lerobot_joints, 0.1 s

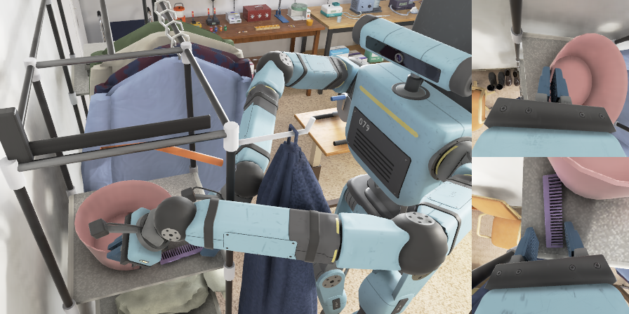R joints 112 -17 -115 54 -87 58 62, 718 222 21, 59 13 -79, 23 -97 1, 48. L joints 107 28 -107 56 -70 45 17, 892 252 84, 64 -34 -69, -22 -94 26, 6. Torso joints 565. Camera 837 788 709, -25 -75 -62, -95 30 2
{"right_j1.pos": 111.7, "right_j2.pos": -17.4, "right_j3.pos": -115.4, "right_j4.pos": 53.6, "right_j5.pos": -87.2, "right_j6.pos": 57.7, "right_j7.pos": 62.3, "right_grip.pos": 51, "left_j1.pos": 107.0, "left_j2.pos": 28.3, "left_j3.pos": -107.3, "left_j4.pos": 55.9, "left_j5.pos": -70.0, "left_j6.pos": 45.0, "left_j7.pos": 17.5, "left_grip.pos": 7, "t1.pos": 564.6}

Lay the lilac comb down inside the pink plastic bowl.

{"right_j1.pos": 111.1, "right_j2.pos": -18.2, "right_j3.pos": -115.6, "right_j4.pos": 51.8, "right_j5.pos": -87.5, "right_j6.pos": 57.5, "right_j7.pos": 62.1, "right_grip.pos": 52, "left_j1.pos": 106.8, "left_j2.pos": 28.3, "left_j3.pos": -107.1, "left_j4.pos": 55.7, "left_j5.pos": -69.6, "left_j6.pos": 45.2, "left_j7.pos": 17.1, "left_grip.pos": 0, "t1.pos": 564.3}
